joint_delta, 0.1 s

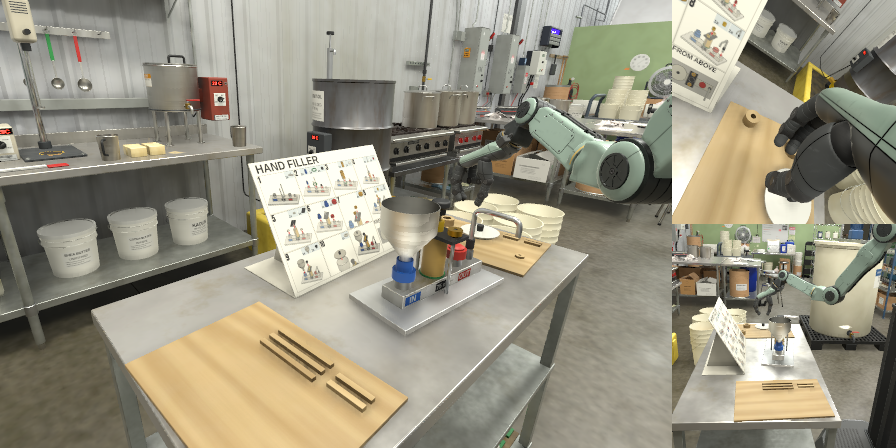R joints 37 28 78 21 -75 -33, 657 -322 141, 0 2 -100, 100 -6 0, 36, tips 20 29 149, 31 83 150, 8 84 150, -13 48 80. Torso joints 788. Base. Camera 121 613 437, 71 -60 -36, -64 -77 3

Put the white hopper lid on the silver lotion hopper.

R526534406497561480499t500499500i500499500r500500499 B500500500
